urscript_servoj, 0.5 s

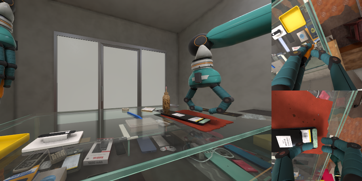R joints 119 92 -110 111 111 -82 -157, 381 -366 36, -8 -1 -100, -97 -22 8, 19, tips 0 -17 127, 12 18 129, -12 19 129. L joints 113 49 -87 49 -67 102 85, 576 232 143, -6 -5 -100, 50 86 -7, 0, tips 0 -7 136, 12 -22 156, -12 -15 155. Torso joints 483. Base. Head -22 0. Camera 192 -34 112, 92 -38 0, -38 -92 0
servoj([2.0742, 1.6109, -1.9239, 1.9426, 1.9344, -1.4351, -2.7404]) # right
rq_move(217) # right
set_thumb([0.000, -0.017, 0.127]) # right
set_index([0.012, 0.018, 0.129]) # right
set_middle([-0.012, 0.019, 0.129]) # right
servoj([1.9674, 0.8501, -1.5138, 0.8543, -1.1746, 1.7837, 1.4865]) # left
rq_move(255) # left
set_thumb([0.000, -0.007, 0.136]) # left
set_index([0.012, -0.022, 0.156]) # left
set_middle([-0.012, -0.015, 0.155]) # left
set_torso([0.483])
set_base([0.000, 0.000, 0.0000])
set_head([-0.3912, 0.0005])

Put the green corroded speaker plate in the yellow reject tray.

servoj([2.0688, 1.6654, -1.9122, 1.9970, 1.8906, -1.3677, -2.7287]) # right
rq_move(210) # right
set_thumb([0.000, -0.020, 0.130]) # right
set_index([0.012, 0.019, 0.131]) # right
set_middle([-0.012, 0.019, 0.131]) # right
servoj([1.9676, 0.8512, -1.5137, 0.8576, -1.1746, 1.7833, 1.4884]) # left
set_thumb([0.000, -0.009, 0.136]) # left
set_index([0.012, -0.018, 0.154]) # left
set_middle([-0.012, -0.014, 0.155]) # left
